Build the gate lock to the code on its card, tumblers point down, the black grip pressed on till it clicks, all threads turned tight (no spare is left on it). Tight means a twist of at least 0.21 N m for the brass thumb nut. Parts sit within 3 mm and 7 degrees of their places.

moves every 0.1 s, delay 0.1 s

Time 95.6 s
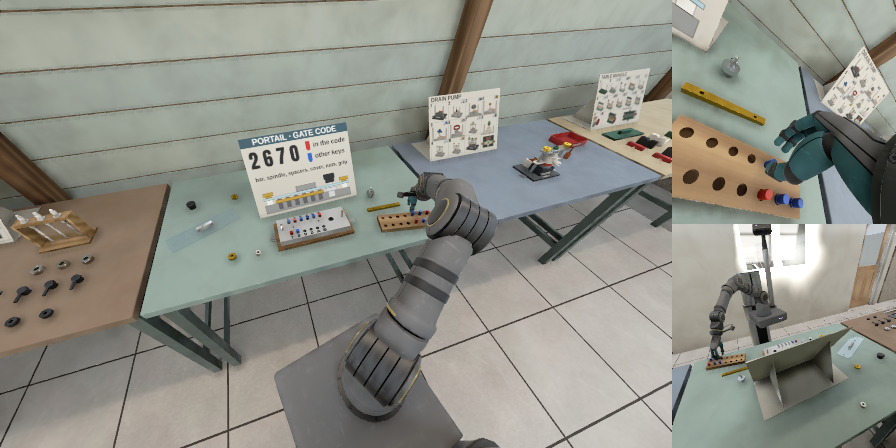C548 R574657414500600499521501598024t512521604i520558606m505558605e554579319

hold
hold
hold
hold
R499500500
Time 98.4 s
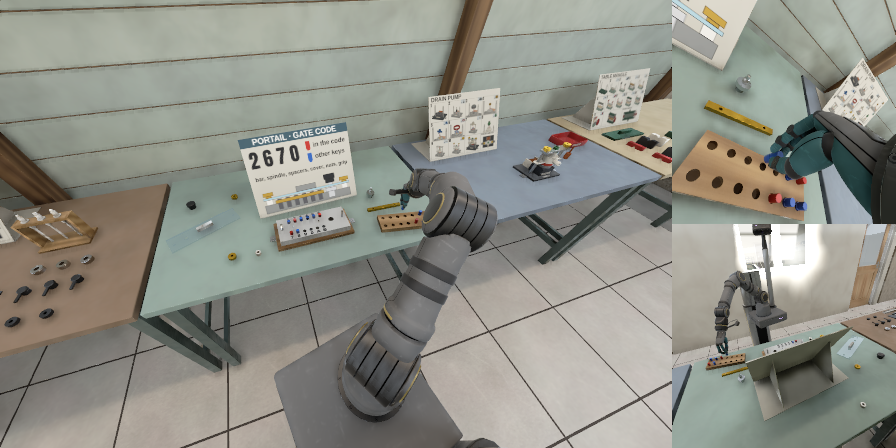C547 R558649411500600501515499599005t513529604i520545605m506549606e546568315

R427498483499490500500t500506499
R427499482499491500500
R427500482499491500500
R426500482500491500500
R426500483500491500500
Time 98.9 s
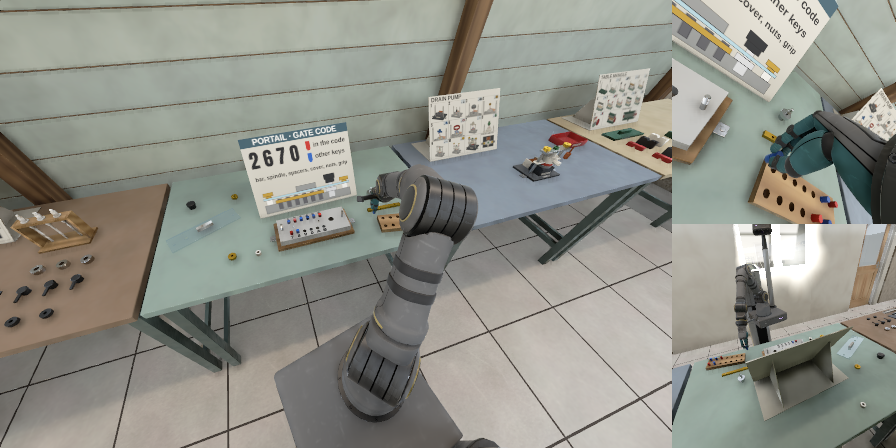C548 R529648404500600500503500600004t513530605i520544605m505548605e533560311

R426500483500491500500e470491494
R427500483499491500500
R427500483499491500500
R427500483499491500500
R426501482500490501500
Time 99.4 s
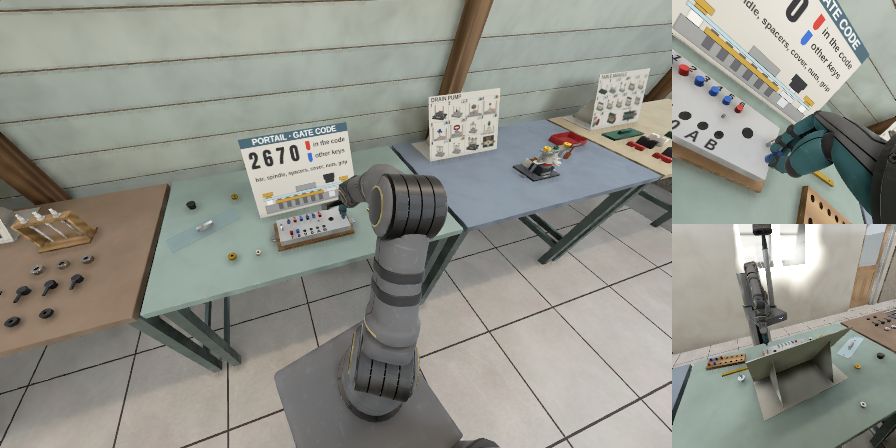C547 R501648397500600500491500600004t513530605i520544605m505548605e521557309

R427502483500489501500
R432505484500490501500
R439509486500492500500
R455513489
R471514493
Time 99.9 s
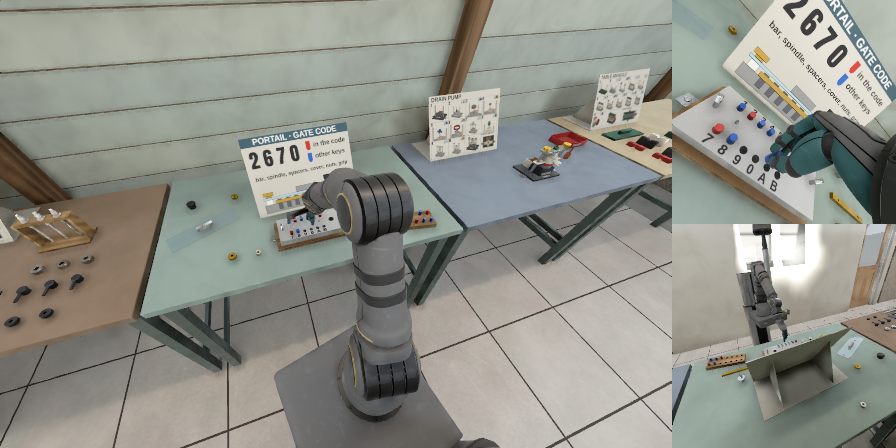C547 R475650392500600500479500598004t513530605i520544605m505548605e510557309

R486511496
hold
hold
hold
hold
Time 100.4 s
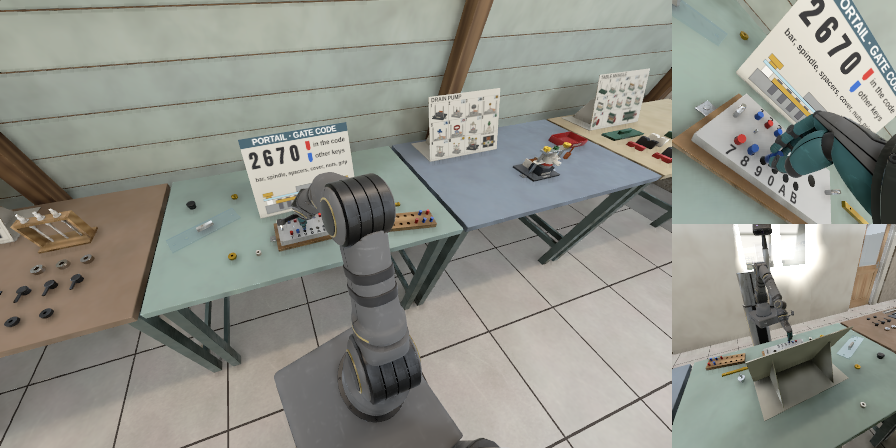C547 R472653390500600500478500598004t513530605i520544605m505548605e507558310

hold
hold
R501500501
hold
R501500501
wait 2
R500502501
R500505502499500501500
R500512502
R500517501
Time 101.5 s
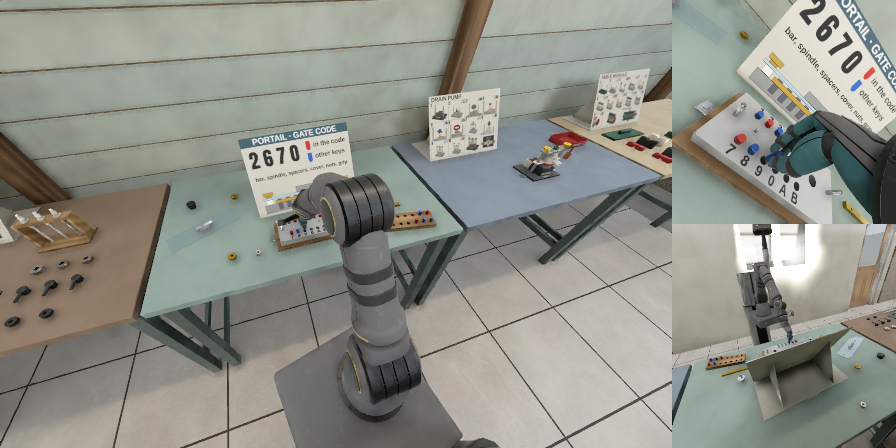C547 R472655391500600499478500598004t513530605i520544605m505548605e507559311

R500517500
R500515500
hold
hold
hold
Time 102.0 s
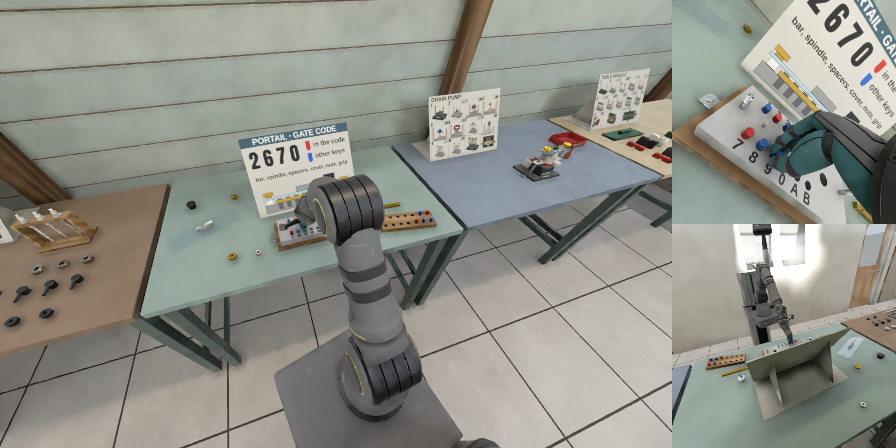C547 R472660391499600499478501598004t513530605i520544605m505548605e504561313

hold
Rt500504499i499499500m500497499
Rt500501500i500499500m500499500
Rt500499500i500501500m500501500
Rt500499500m500501500
R500499500t500498500i500502500m500502500
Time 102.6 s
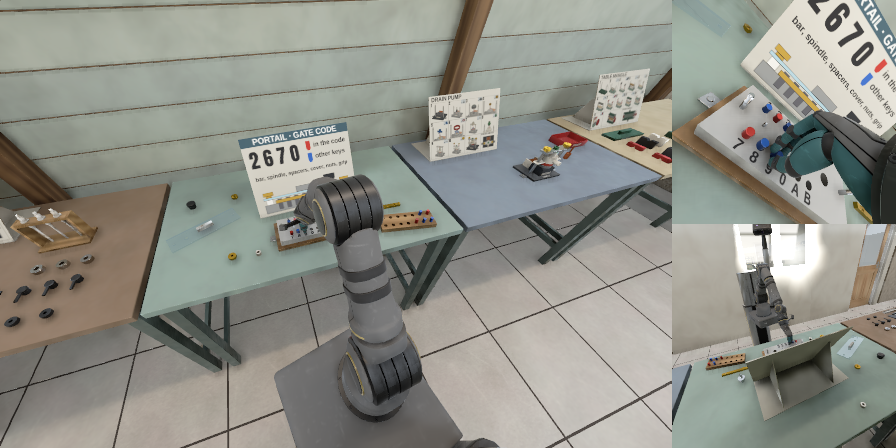C547 R472660391499600499478501598006t513528605i521545605m505549606e504561313

R500497500t500498500i500503500m500503500
R500492500t500494500i501508500m500506500
R503486501t500493500i500511500m500507500
R514480502t500495500
R529477505500501500500m500503499
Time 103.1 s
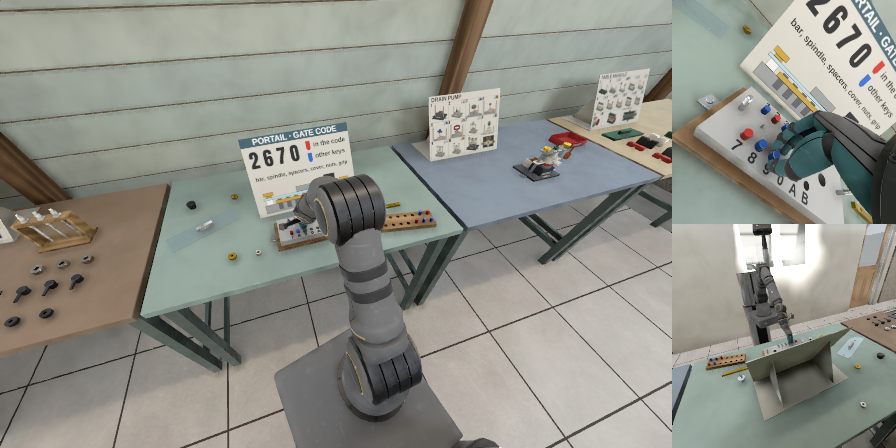C548 R472658391499600499478501598020t512523605i521554605m505556606e507560312

R547480507500504500500
R560486509500508500500
R568492509500510500500
R572497509500510500500
R573498510500510500500
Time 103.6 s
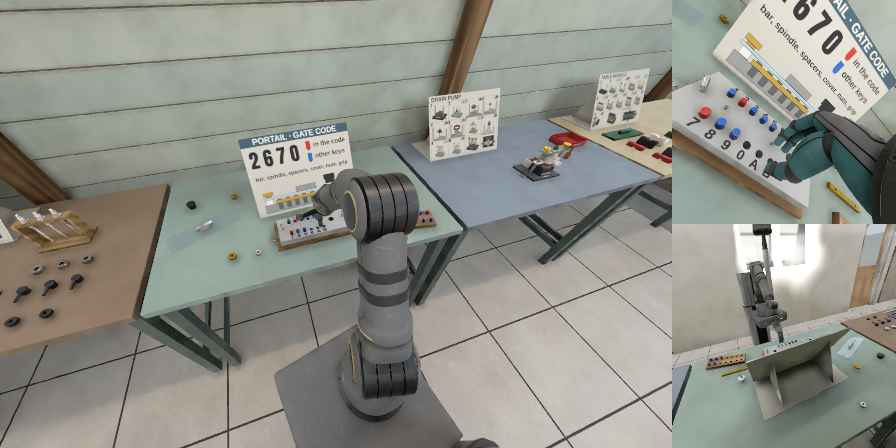C547 R491651394499600500486500599024t512521605i521558605m505558605e518557309

R573499510500509500500
R573500510500509500500
R573500510500509499500
R573500510500509499500
R573500510500509499500
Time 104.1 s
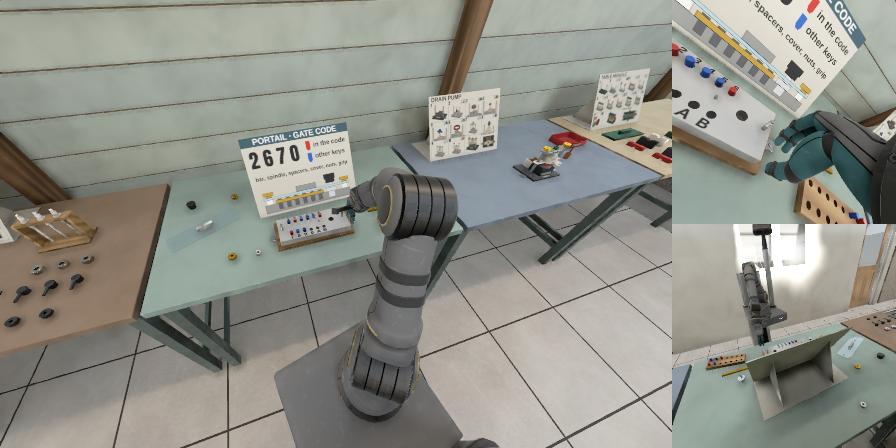C547 R519651397499600500498500600024t512521605i521558605m505558605e531558309

R572500510500508500500e538511500
R572500510500508500500e539514500
R572500510500508500500e538516500
R573500510500509499500e535517501
R573502510500511499500
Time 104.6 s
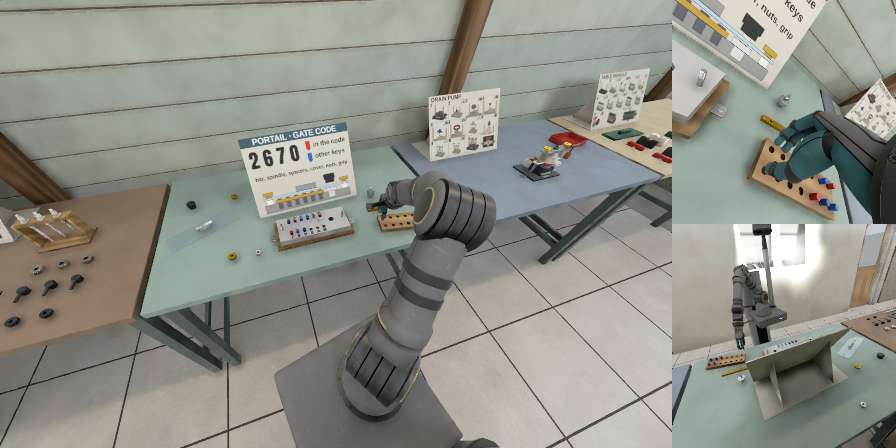C548 R548651401499600499509501600024t512521605i521558605m505558605e545563309

R571505510500512499500
R565511509
R556517507501506500500
R540520505
R524520503
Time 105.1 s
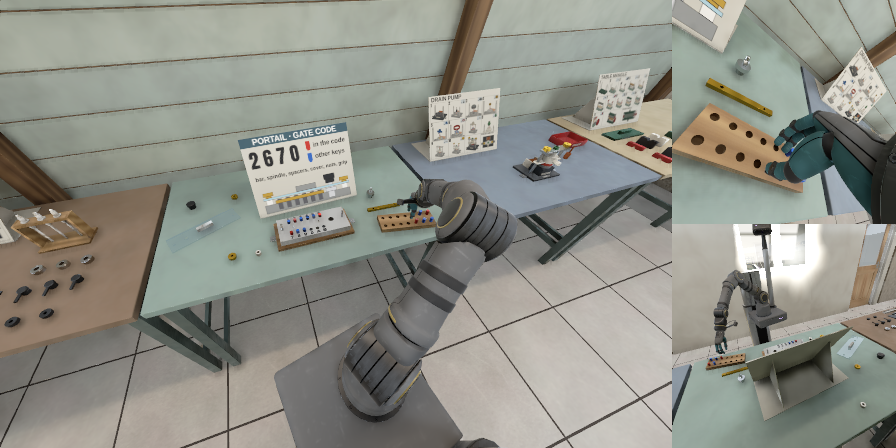C548 R573655405500600500521501598024t512521605i521558605m505558605e556572311

hold
R503508500500500499500
hold
R499501500
hold
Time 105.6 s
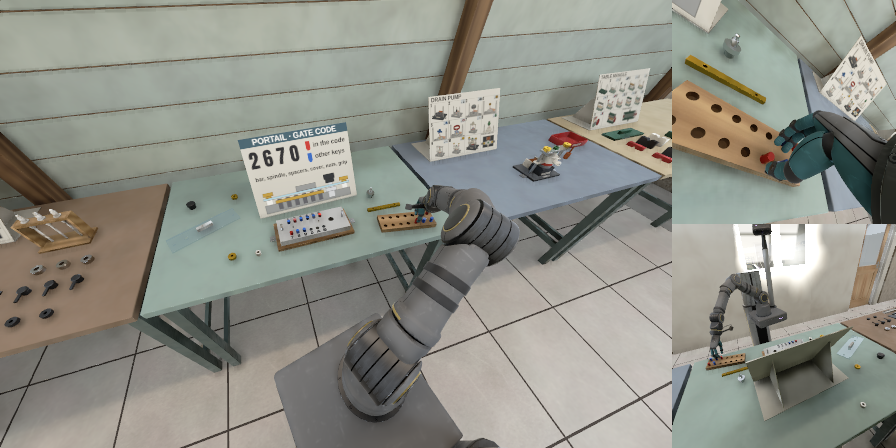C548 R577659405500600500522500598024t512521605i521558605m505558605e557574313

hold
hold
hold
R499499501
hold
hold
R499499500
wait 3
R499508500t500507500i499495500m500496501
R499515500
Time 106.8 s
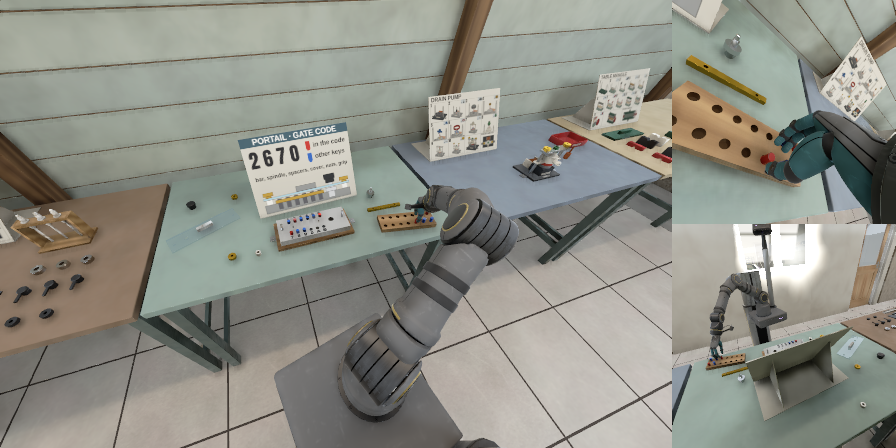C548 R577659405500600500522500598024t512521605i521557605m505558605e557574313

R499516500t500507500i500495500m500495500
Rt500506500i500495500m500494500
R500504500500501500500t500506500i500495500m500494500
Rt500506500i500494500m500495500
Rt500503500i500494500m500494500
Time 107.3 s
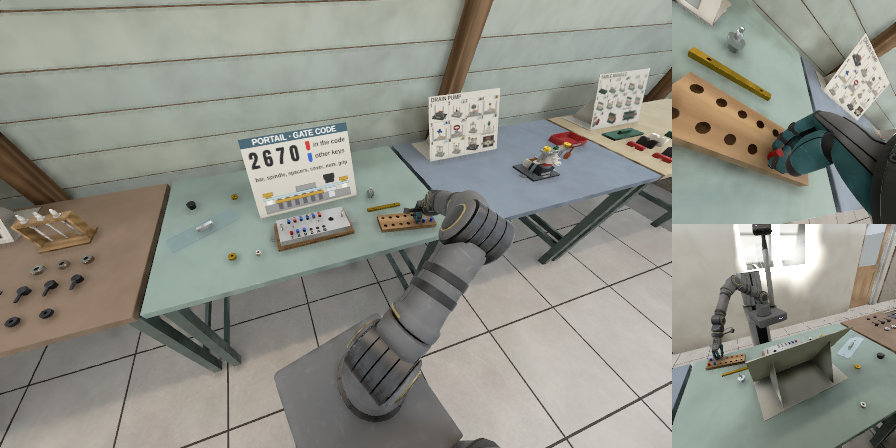C548 R577663405500600500522500598007t513530605i520550606m505550606e557576314

R500499500t500505498i500498499m500498499
R500493500t501508497i499498499m500497498
R499485500
R492472500i499498499
R481462498500499500500t500506498
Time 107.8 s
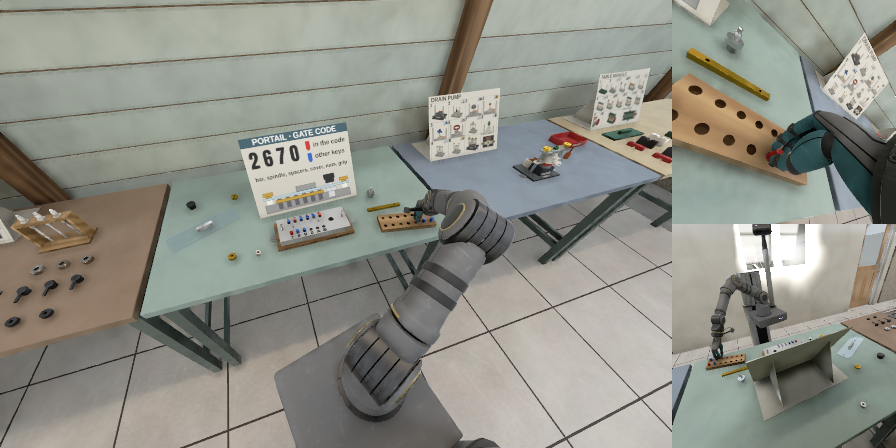C548 R577661405500600500522500597005t513532605i520549606m505549606e556574313

R463462496500497500500
R445468493500494500500
R432480492500492500500
R425489490500492500500
R423495490499492500500
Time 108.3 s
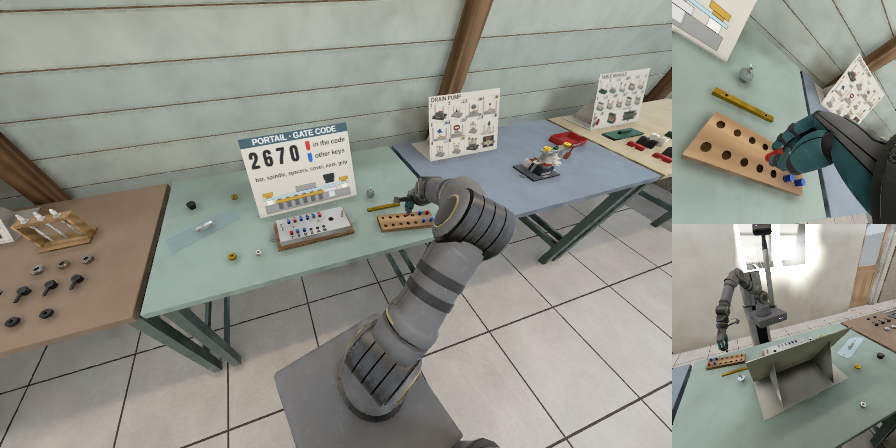C547 R560649403500600501517499599005t513532605i520549606m505549606e546563309

R422498490499492500500
R422499490499492500500
R422500490500492501500
R422500490500492501500e467491497
R422500490500492501500e468493498
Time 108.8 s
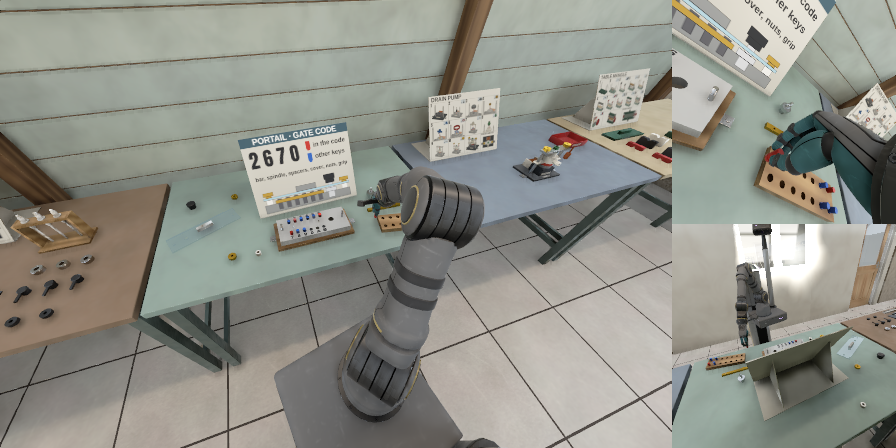C548 R530648399500600500506500600005t513532605i520549606m505549606e531557308

R422500490500492500500e468495499
R422500490500492500500e468497499
R422501490500491500500e469499501
R423502490500491500500
R427505490500491500500
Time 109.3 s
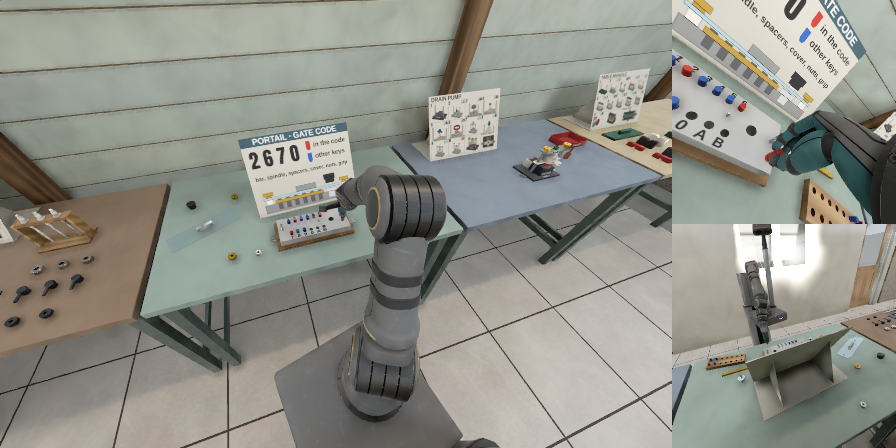C547 R500648395500600500495500600005t513532605i520549606m505549606e519556308

R434509491500493500500
R450513493
R467514496
R484510498500499501500
hold
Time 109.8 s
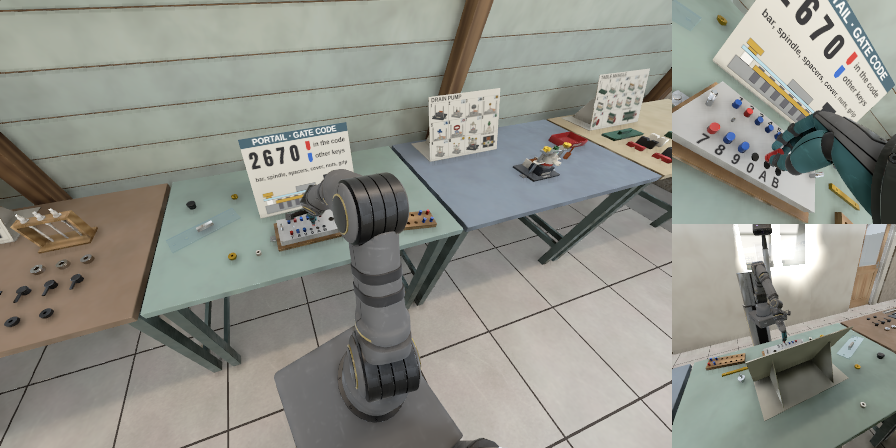C547 R478652392500600500488500599005t513532605i520549606m505549606e510558310

R499502500
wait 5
R501500500
hold
hold
hold
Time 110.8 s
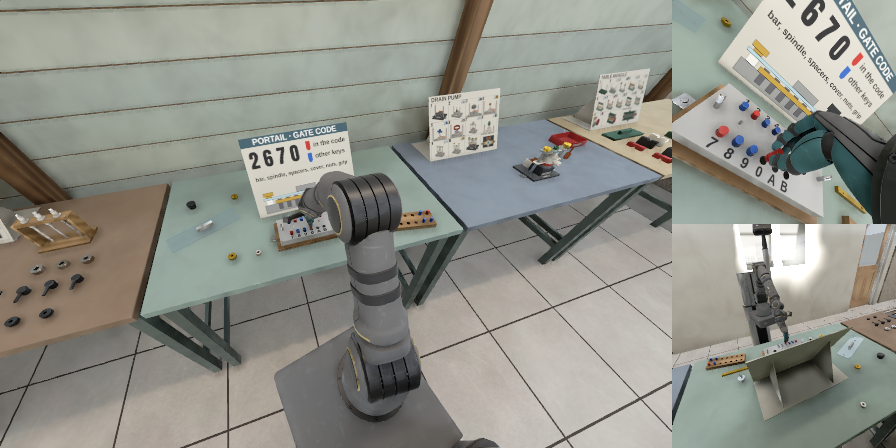C547 R478653392500600500487500599005t513532605i520549606m505549606e509558310

R500504500
R500509500
R500514500
R501516501
R501515501501500500500
R501513500
